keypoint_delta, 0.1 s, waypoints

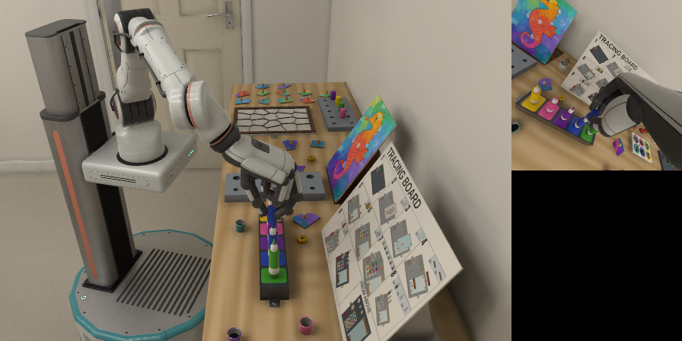R 21 585 806, 4 100 -1, 100 -4 1, 12, tips 21 50 176, 33 84 178, 9 83 177, -15 61 80, -31 59 72. Base. Camera 766, -1 52 86, 100 2 0

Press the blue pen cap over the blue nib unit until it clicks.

R502514498515499503490500503t506542481i497477491m499480491r500500501l501499501 B500501500
